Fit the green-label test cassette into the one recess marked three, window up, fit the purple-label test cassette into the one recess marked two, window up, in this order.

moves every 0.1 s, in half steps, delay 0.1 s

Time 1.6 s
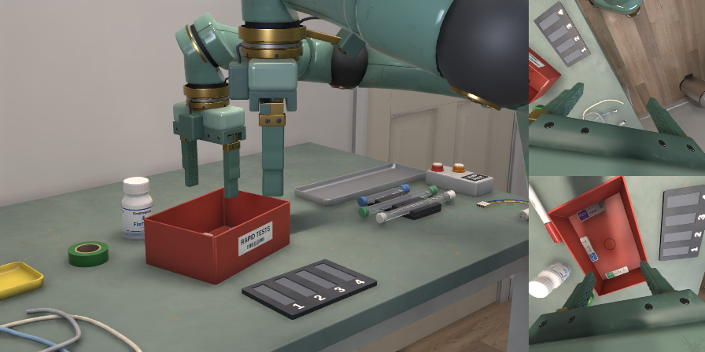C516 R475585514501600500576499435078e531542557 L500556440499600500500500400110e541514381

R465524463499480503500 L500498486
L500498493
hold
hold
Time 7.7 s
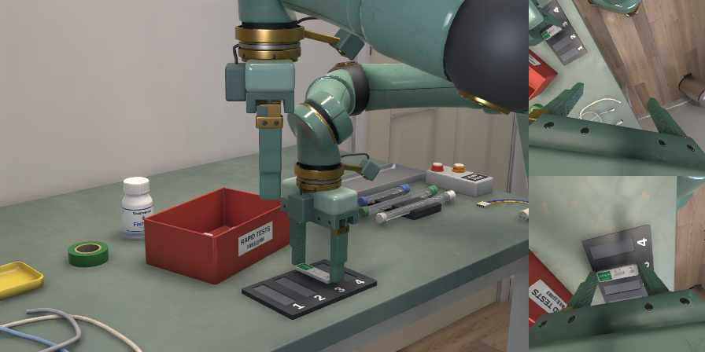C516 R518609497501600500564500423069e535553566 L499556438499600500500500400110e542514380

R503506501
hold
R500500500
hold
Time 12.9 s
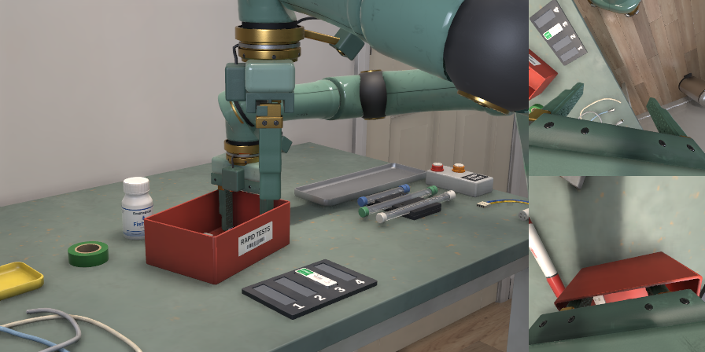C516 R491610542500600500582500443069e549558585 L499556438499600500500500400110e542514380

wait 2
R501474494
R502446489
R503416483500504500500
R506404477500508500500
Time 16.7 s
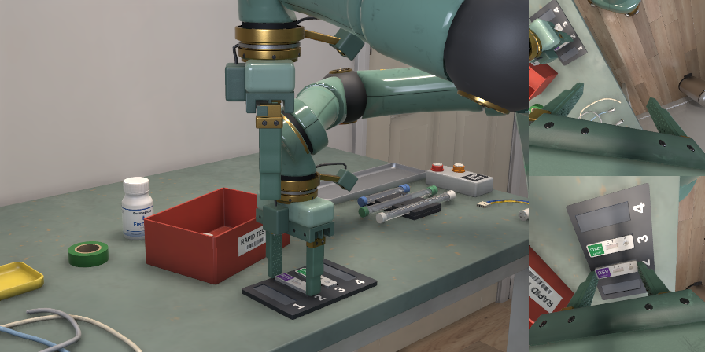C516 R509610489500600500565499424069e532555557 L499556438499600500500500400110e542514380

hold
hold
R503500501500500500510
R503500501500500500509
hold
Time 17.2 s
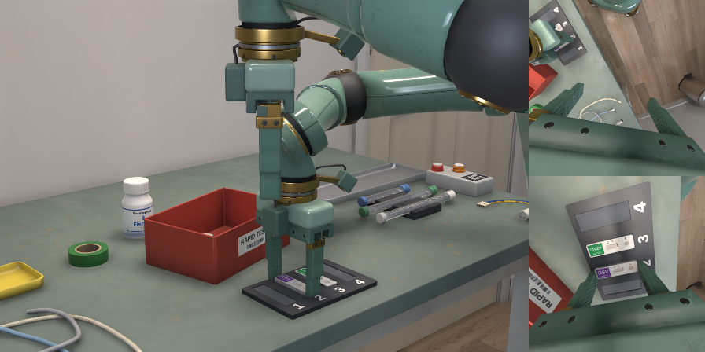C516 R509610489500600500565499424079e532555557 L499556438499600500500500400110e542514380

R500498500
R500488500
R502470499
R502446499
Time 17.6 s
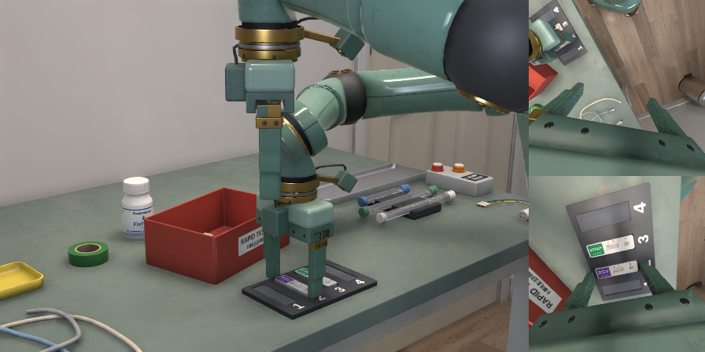C516 R509609489501600500565499424078e532553557 L499556438499600500500500400110e542514380

R502422499
R500412500e496444498
R502418499e499448498
R502442499e501460497
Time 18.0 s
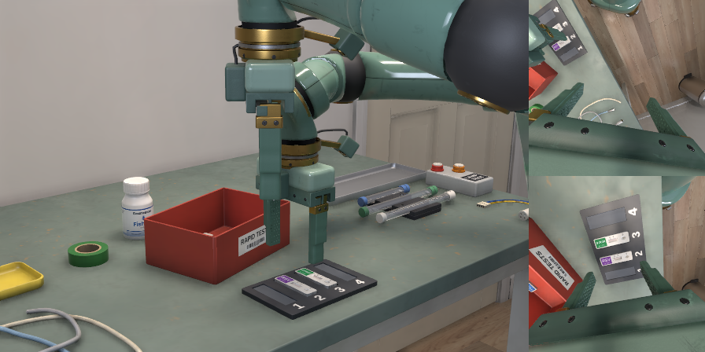C516 R509593489500600500565500424078e531542557 L499556438499600500500500400110e542514380

R502470499e501478497
R501492502
hold
hold
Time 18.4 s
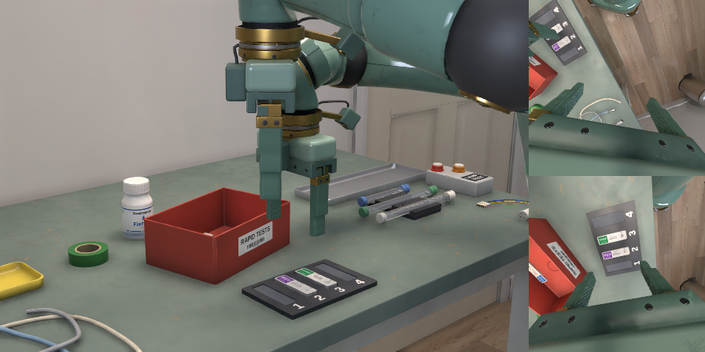C516 R509587489500600500565500424078e531539557 L499556438499600500500500400110e542514380

hold
hold
hold
hold
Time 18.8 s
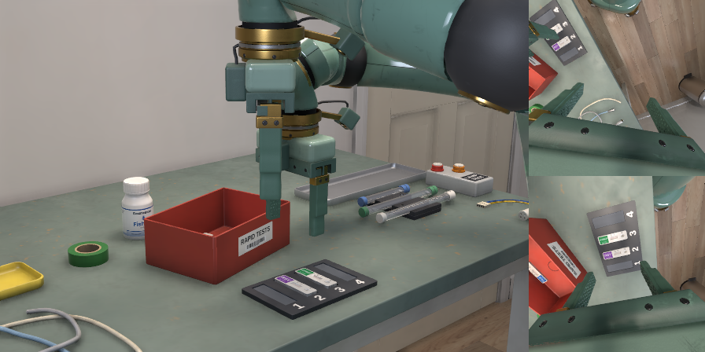C516 R509587489500600500565500424078e531539557 L499556438499600500500500400110e542514380

hold
hold
hold
hold
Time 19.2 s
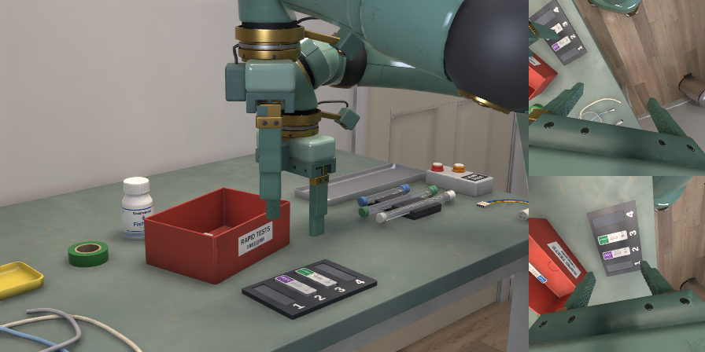C516 R509587489500600500565500424078e531539557 L499556438499600500500500400110e542514380

done
